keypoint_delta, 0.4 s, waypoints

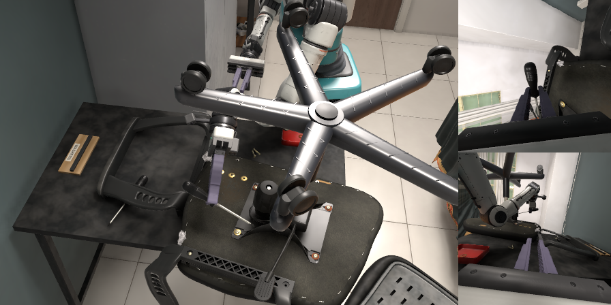R 47 998 1271, -23 0 -97, -97 0 23, 18. L -25 898 718, -13 50 -85, -12 85 52, 21. Base. Camera 1845, 1 72 70, 100 -2 0

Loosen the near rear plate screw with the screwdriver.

R501500500 L484494501538465476550503504 B500500499
